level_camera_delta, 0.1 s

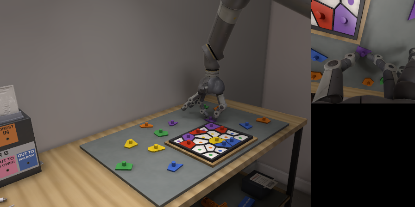R 232 441 1116, 0 100 0, -79 0 61, 20, tips 0 -22 176, 30 124 157, 0 21 178, -30 122 159. Base. Camera 487, -1 32 95, 100 4 0

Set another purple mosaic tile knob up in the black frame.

R500505499500500500489t500505500i500500500m500494500r500502498 B500500500
